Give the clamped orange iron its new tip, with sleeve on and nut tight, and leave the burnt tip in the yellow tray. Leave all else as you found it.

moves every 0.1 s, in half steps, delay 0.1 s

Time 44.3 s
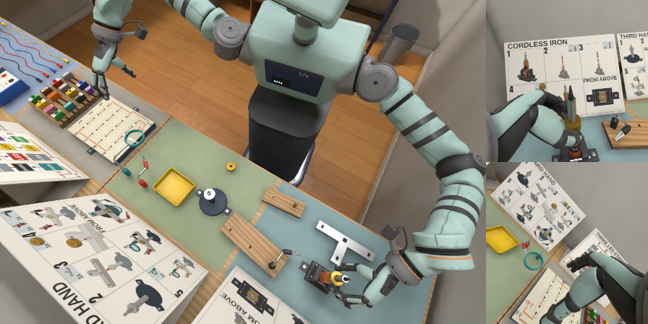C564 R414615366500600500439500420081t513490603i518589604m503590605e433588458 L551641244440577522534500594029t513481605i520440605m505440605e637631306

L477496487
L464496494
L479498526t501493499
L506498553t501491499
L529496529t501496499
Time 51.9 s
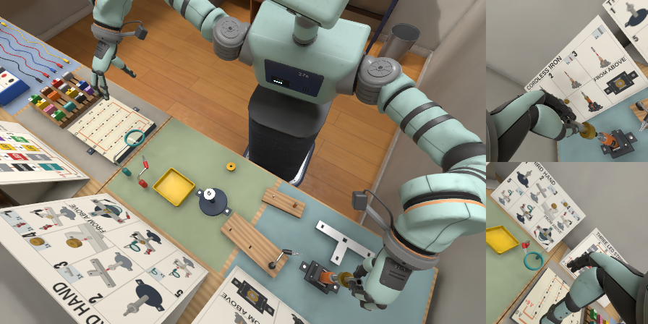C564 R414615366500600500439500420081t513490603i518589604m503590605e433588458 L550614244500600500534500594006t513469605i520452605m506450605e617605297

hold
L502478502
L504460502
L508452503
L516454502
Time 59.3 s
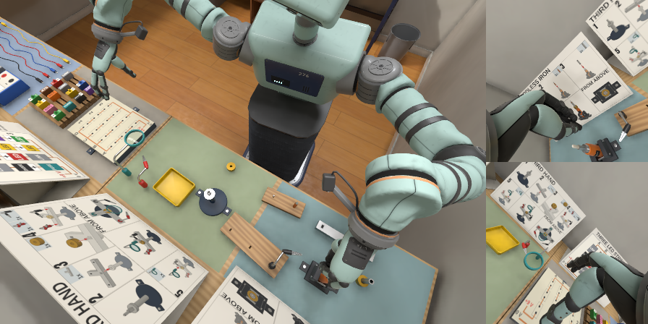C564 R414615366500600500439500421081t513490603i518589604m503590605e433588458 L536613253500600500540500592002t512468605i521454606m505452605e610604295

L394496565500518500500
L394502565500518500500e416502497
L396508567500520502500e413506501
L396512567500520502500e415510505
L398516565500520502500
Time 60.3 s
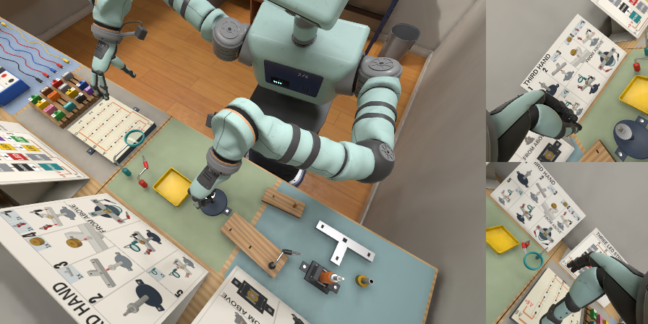C564 R414615366500600500439500420081t513490603i518589604m503590605e433588458 L477622289501600500571499571002t512468605i521455606m505453605e565604300

L405546560500520502500
L409554556500518502500
L414562553500516502500
L422574548500516502500
L439578540500514502500
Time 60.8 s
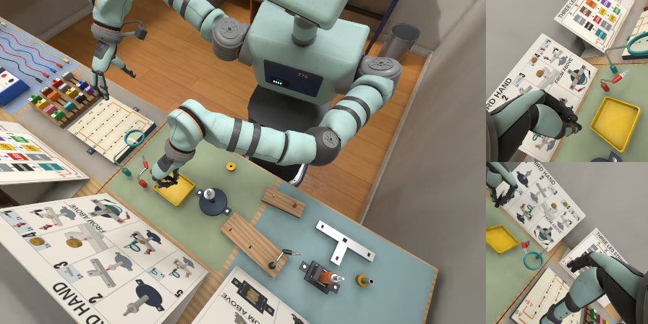C564 R414615366500600500439500420081t513490603i518589604m503590605e433588458 L451637305501600500582499558002t512468605i521455606m505453605e544611313

L463576526500510502500
L483566512500506502500
L496546504
L502526502
L504510502
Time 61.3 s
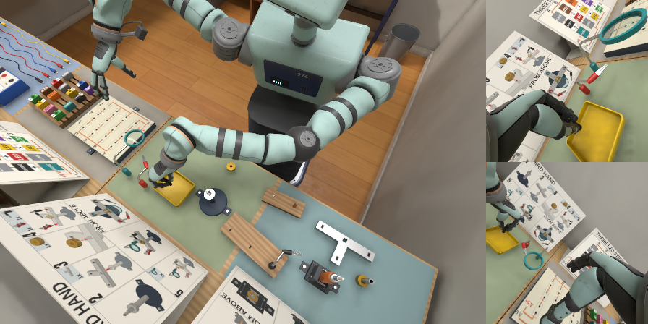C564 R414615366500600500439500420081t513490603i518589604m503590605e433588458 L443655310501600500585499552002t512468605i521455606m505453605e537620320

L504500500
Li498504498
hold
hold
hold
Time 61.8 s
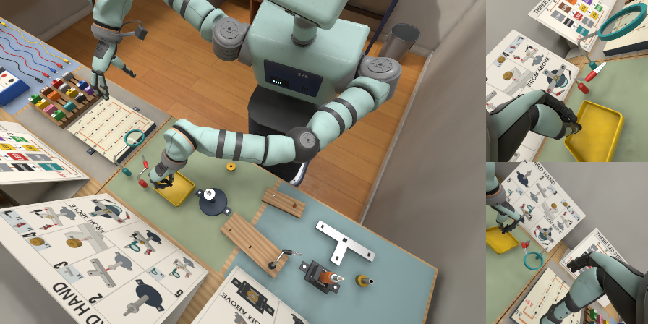C564 R414615366500600500439500420081t513490603i518589604m503590605e433588458 L443656310500600500585499552002t512468605i520455606m505453605e537621320

hold
hold
L506496503
hold
L504496500
hold
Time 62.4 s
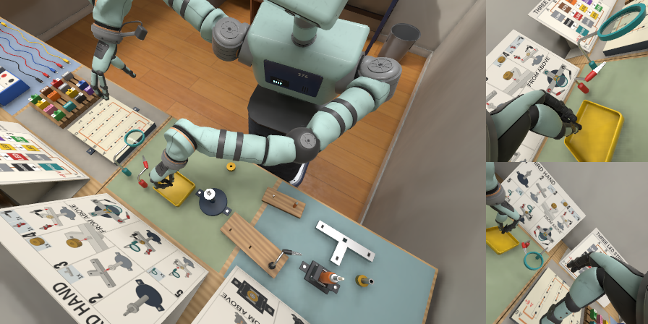C564 R414615366500600500439500420081t513490603i518589604m503590605e433588458 L443656310500600500585499552002t512468605i520455606m505453605e537622320

L504498502
L506506503502500504500
L506514501501500506500
L506524499502500504500
L504530500
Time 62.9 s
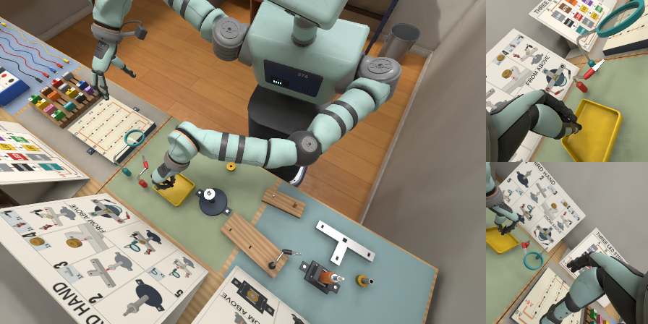C564 R414615366500600500439500420081t513490603i518589604m503590605e433588458 L443658310498600501585501552002t512468605i520455606m505453605e538624319

L504528502
L504524502
L504516500
L504508500
Lt500495498i500504499
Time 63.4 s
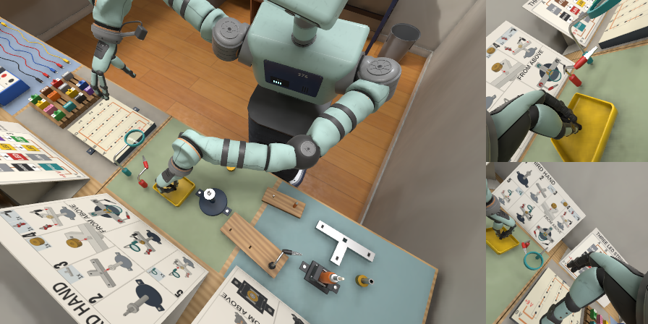C564 R414615366500600500439500420081t513490603i518589604m503590605e433588458 L443666310498600502585501552002t512468605i520455606m505453605e539628318

hold
hold
hold
hold
L504496502500496502500t500497499i499502499m500501499
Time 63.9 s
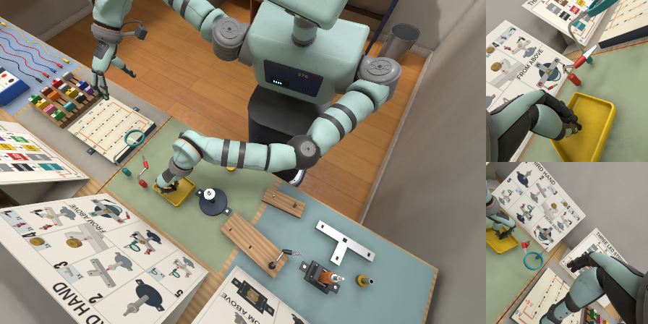C564 R414615366500600500439500420081t513490603i518589604m503590605e433588458 L443666310498600502585501552001t511468605i521456606m505453605e539628319

L504496502500494502500t500499500i499500500m500501500
L502496500500496500500t500501500i500499500m500499500
L502492500t500502500i500498500m500498500
L504480502t500502500i500497500m500497500
L504464502t501503500i500497500m500497500
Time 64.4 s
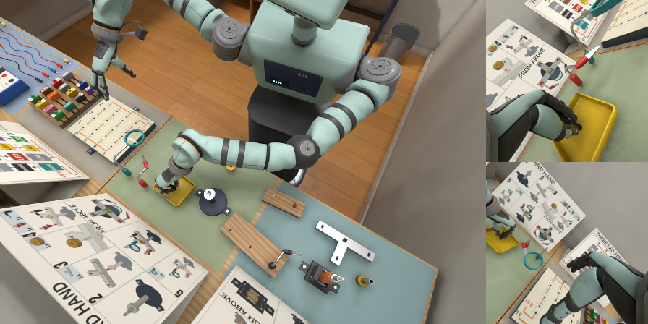C564 R414615366500600500439500420081t513490603i518589604m503590605e433588458 L443665310497600502584501554005t511470605i520454606m505451605e539628319

L504448500t501505500i500492500m500494500
L506436501t501503500i500494500m500497500
L516426500
L530420497500502500500e516460480
L561422491500504500500t501500500
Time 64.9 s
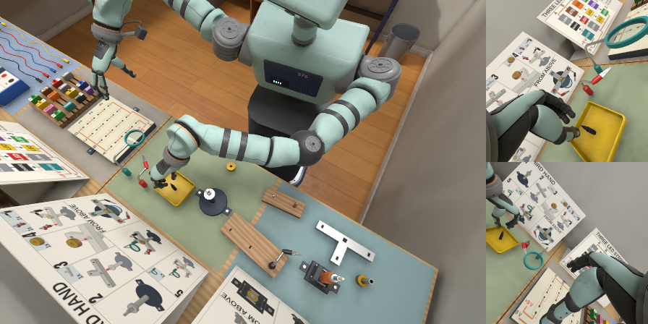C564 R414615366500600500439500420081t513490603i518589604m503590605e433588458 L445650310497600502584502554015t512474605i520447606m505447605e539621317

L590426488500504500500
L608438484500504498500
L617452481500506498500
L621464481500506498500
L623474481500506496500
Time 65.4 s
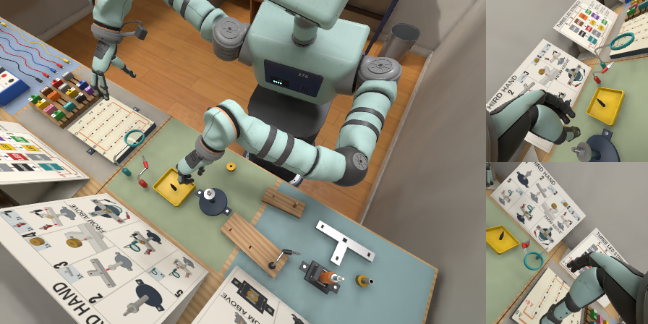C564 R414615366500600500439500420081t513490603i518589604m503590605e433588458 L471633305497600501586503550015t513474605i520447606m505447605e558616302

L625482479500508496500
L625490479500508496500
L627498480500506496500
L627504480500506496500
L625514481502506498500e618526505
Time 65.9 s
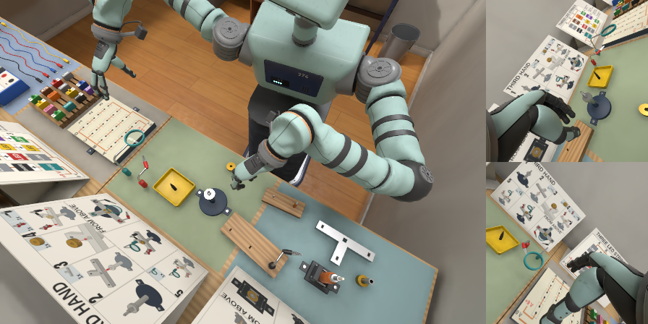C564 R414615366500600500439500420081t513490603i518589604m503590605e433588458 L505631299498600500589502545015t513474605i520447606m505447605e589616293

L621524481502506498500
L615540482500506496500
L604552483500506496500
L578560488
L549562493500502498500e551544528
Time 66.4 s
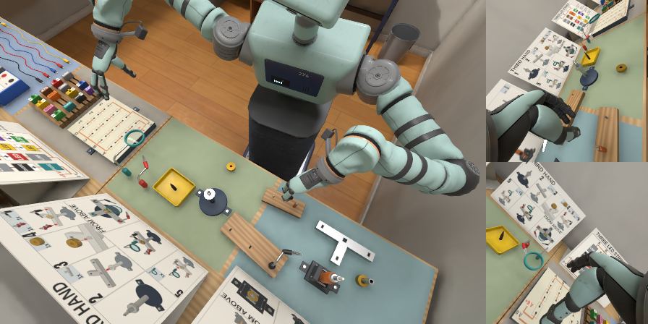C564 R414615366500600500439500420081t513490603i518589604m503590605e433588458 L534641294499600500592501540015t513474605i520447606m505447605e623623298

L525550497
L508532499
L502516502
L502504502
hold
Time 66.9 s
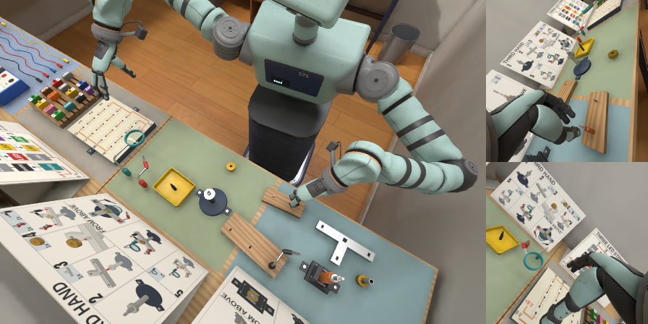C564 R414615366500600500439500420081t513490603i518589604m503590605e433588458 L539651293500600500592500539015t513474605i520447606m505447605e631631302

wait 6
L500498502
hold
hold
hold
L500508502
L498520504
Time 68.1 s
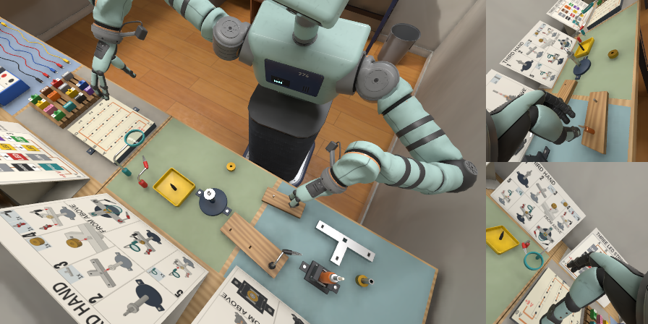C564 R414615366500600500439500420081t513490603i518589604m503590605e433588458 L539651293500600500592500539015t513474605i520447606m505447605e630631302

L498530504
L500536502
L502536502
L502530502
L502520502
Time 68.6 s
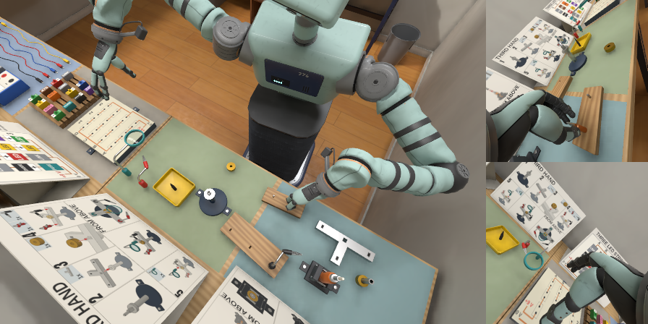C564 R414615366500600500439500420081t513490603i518589604m503590605e433588458 L538660293500600500592500540015t513474605i520447606m505447605e631637303

L502510502
L500502500
hold
L502498502
hold
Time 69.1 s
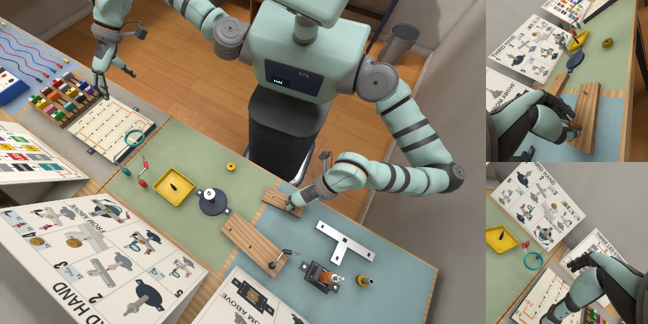C564 R414615366500600500439500420081t513490603i518589604m503590605e433588458 L538664293500600500592500539015t513474605i520447606m505447605e631639304

hold
hold
Lt500494500i500507500m500505500
hold
Lt500494499i500507499m500505500
Lt500494499i499508499m500505500
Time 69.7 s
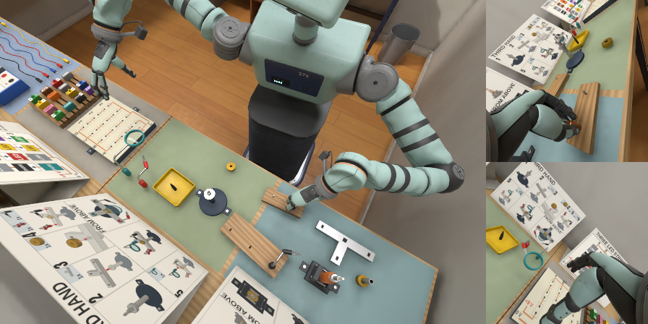C564 R414615366500600500439500420081t513490603i518589604m503590605e433588458 L538664293500600500592500539006t513470605i521452606m505451605e631639304

Lt500497499i499502499m500501499
Lt500495498i499502499m500502498
L502488500
L504474500i500502499m500503499
L504462498t500496499e497484494
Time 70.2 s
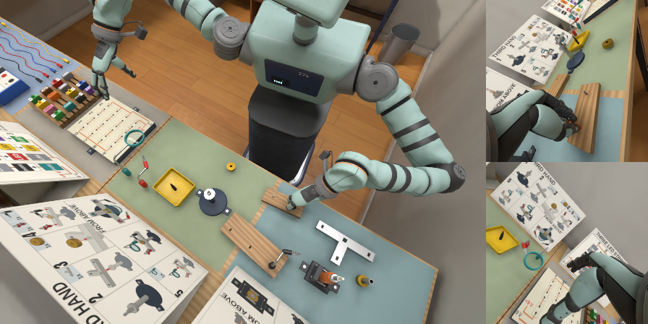C564 R414615366500600500439500420081t513490603i518589604m503590605e433588458 L538662293500600500592500539002t513468604i520455605m505452605e631639304

L504456496500498500500e495480491
L506444483500490500500e495468489
L513434459500480500500
L517424435500468500500
L523416418500454500500
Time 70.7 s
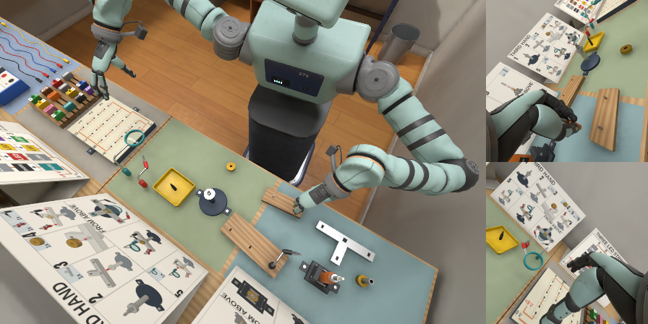C564 R414615366500600500439500420081t513490603i518589604m503590605e433588458 L540648286500600500587500549002t513468604i520455605m505452605e630630302

L526414406500446500500
L527416400500444500500t500495499
L527422398498444500500t500494499i499502500m500504499
L527430400498450500500
L524444410498460500500m500504498
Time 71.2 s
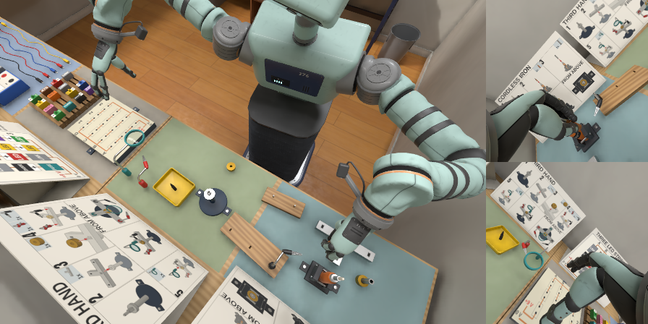C564 R414615366500600500439500420081t513490603i518589604m503590605e433588458 L546628262500600501557499582002t513468605i520455605m505452605e625614299

L520462424498470500500
L516486447498482500500
L509508473496492500500
L503514490496496500500t499495498m500503499
L502506498t499496498
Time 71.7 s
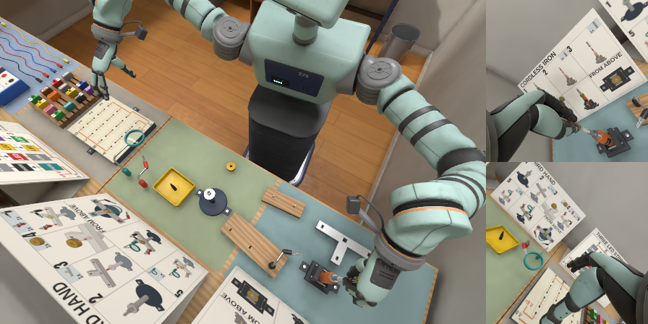C564 R414615366500600500439500420081t513490603i518589604m503590605e433588458 L550621244500600501535499594002t513468605i520455606m505452605e619610296

hold
L502498502
Li500501499
hold
hold
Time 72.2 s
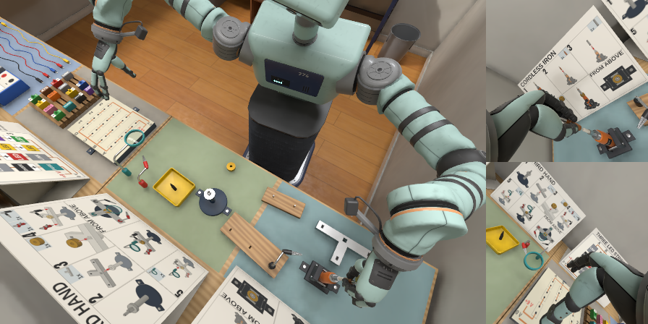C564 R414615366500600500439500420081t513490603i518589604m503590605e433588458 L550622244500600500534500594002t513468604i520456605m505452605e619610296

hold
hold
hold
L502500504504500502500
L502502504506500505500
L504504504504500504500
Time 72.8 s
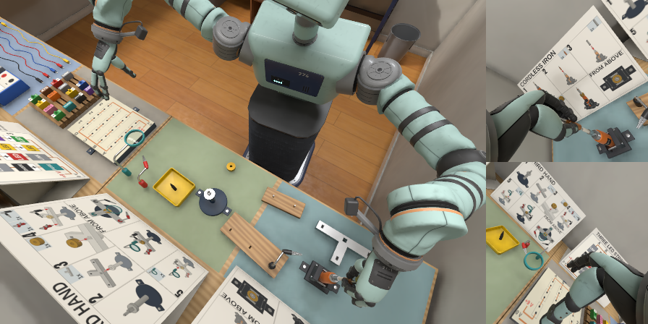C564 R414615366500600500439500420081t513490603i518589604m503590605e433588458 L550622244499600501534499594002t513468604i520455605m505452605e619610296

L504504504
L502504502e496514498
L502504502
L502504502
L502504502
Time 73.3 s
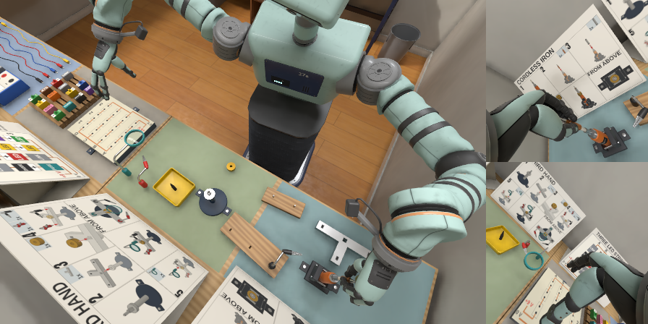C564 R414615366500600500439500420081t513490603i518589604m503590605e433588458 L550625244497600503534498594002t513468604i520455605m505452605e619613296

L502510502
L502514502
L500516502
L500514502
L502510502
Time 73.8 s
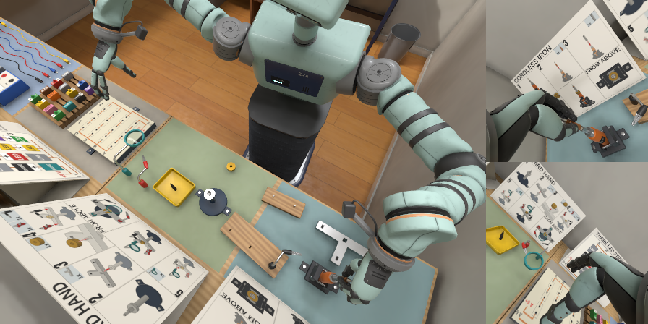C564 R414615366500600500439500420081t513490603i518589604m503590605e433588458 L550628244497600503534499594002t513468604i520455605m505452605e620614297

L502504500
L502500500
hold
hold
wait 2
L502498502500496500500t500498499m500501499
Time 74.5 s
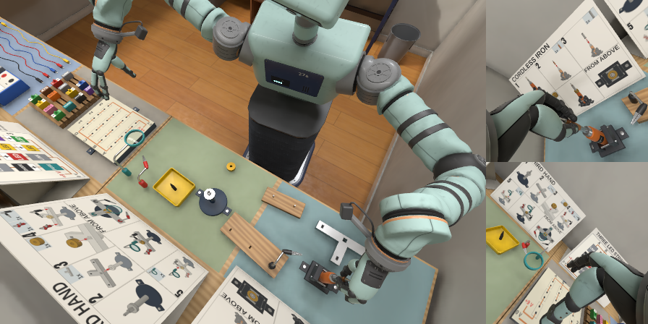C564 R414615366500600500439500420081t513490603i518589604m503590605e433588458 L550630244497600503534498594002t513469604i520455605m505452605e621615297

L502498502500492500500t500501500i500500501m500501500
Li500499500m500499500
L502494502t500501500i500498500m500498500
L502482502t500502500i500497499m500497500
L502466500t500503500i500496500m500497500
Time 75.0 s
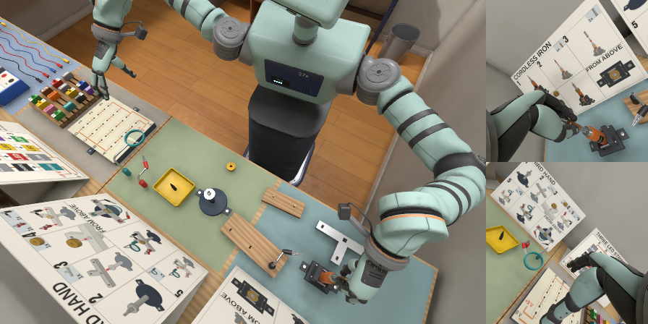C564 R414615366500600500439500420081t513490603i518589604m503590605e433588458 L550630244497600503531498595005t513470604i520454605m505451605e620615297

L502448502t500506500i500492500m500495500
L504442502t500504500
L514450502t500503500
L530468499
L559494496
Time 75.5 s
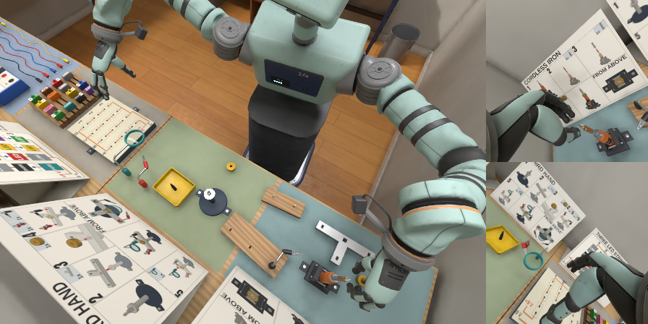C564 R414615366500600500439500420081t513490603i518589604m503590605e433588458 L552617244497600503531498595017t512476604i520446605m505445605e618609296

L579520493498500500500
L587550493498500498500
L583574493
L567592495498500498500
L547602497498500498500
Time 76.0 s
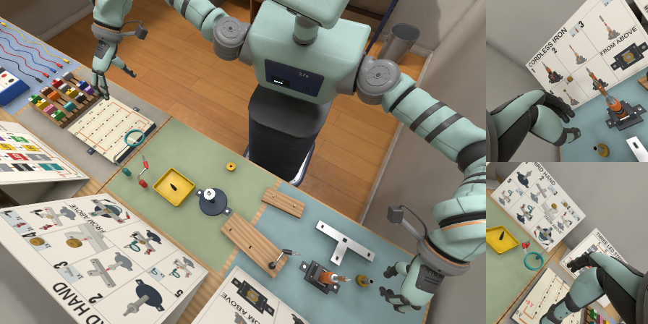C564 R414615366500600500439500420081t513490603i518589604m503590605e433588458 L573630242498600501531499595018t513476604i520446605m505445605e635613304

L528596499
L514578502
L508554503498498498500
L504534502
L500516502500500500500
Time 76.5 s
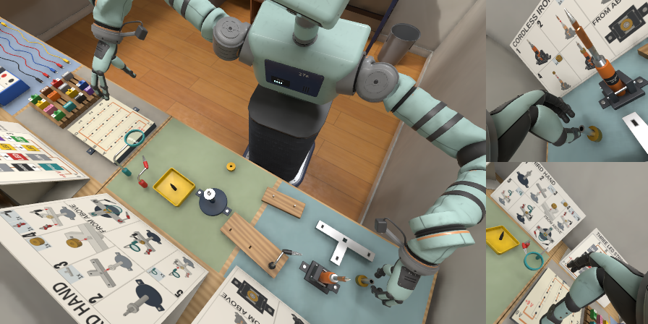C564 R414615366500600500439500420081t513490603i518589604m503590605e433588458 L578652241500600500531500595018t513476604i520446605m505445605e644620309

L500504502
hold
hold
hold
L502508502
L502522504
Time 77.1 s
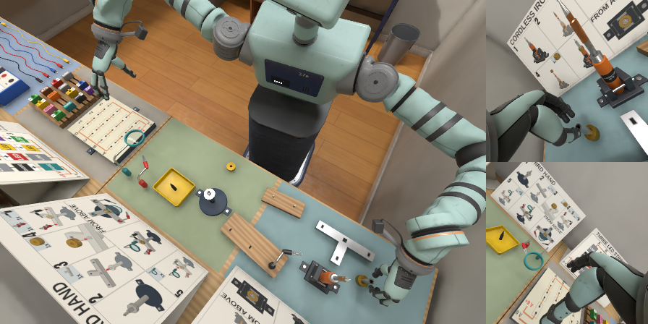C564 R414615366500600500439500420081t513490603i518589604m503590605e433588458 L578654241500600500531500595018t513476604i520446605m505445605e644621309

L502528504
L502530502
L500522502
L500514502
L502506502
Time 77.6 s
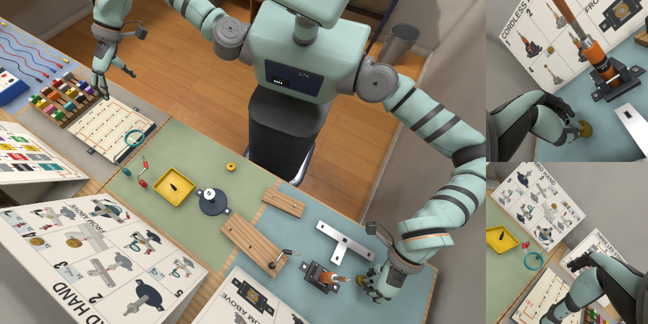C564 R414615366500600500439500420081t513490603i518589604m503590605e433588458 L578662242500600500531500595018t513476604i520446605m505445605e644624310

hold
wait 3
Lt500495500i500504500m500505500
hold
Lt500495500i500504500m500505500
Lt500495500i500504500m500505500
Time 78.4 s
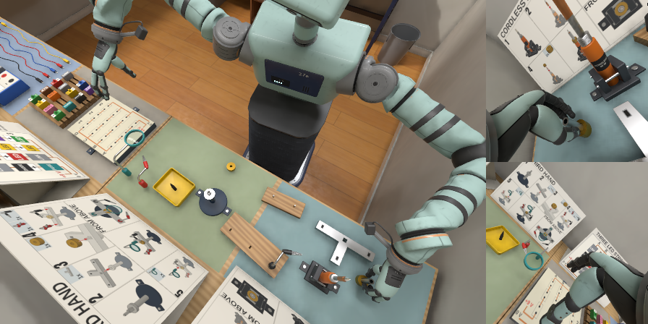C564 R414615366500600500439500420081t513490603i518589604m503590605e433588458 L578662242500600500531500595012t513473605i520448605m505449605e644624310

Lt500497500i500504500m500505500
Lt500500499i500504500m500500499
L500498500t500498499i500502500m500502499
Lt500493498i499501499m500503498
Lt501492498m500504499
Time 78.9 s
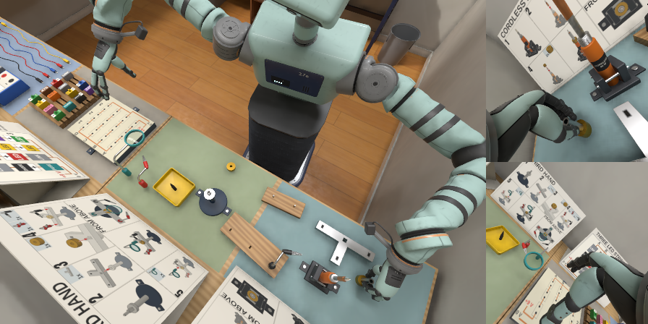C564 R414615366500600500439500420081t513490603i518589604m503590605e433588458 L578662242500600500531500595008t513472605i521453605m505451605e644624310

Lt501493499
L502488502t500495499
L502474500
L502456500
L500442502
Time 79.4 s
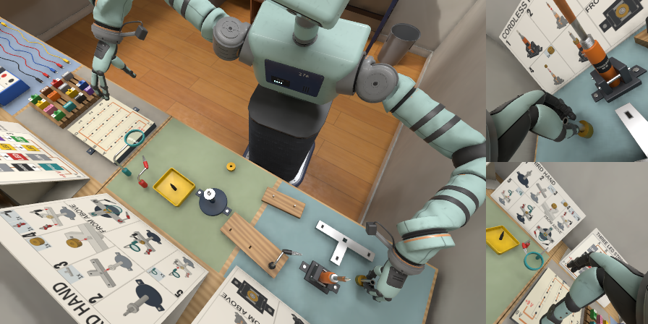C564 R414615366500600500439500420081t513490603i518589604m503590605e433588458 L578660241500600500531500595007t513470605i520451605m506451606e644623310

L496420504
L492400503500502500500
L484386502t500494498
L474380503500502500500m499504498
L461380506i500502499
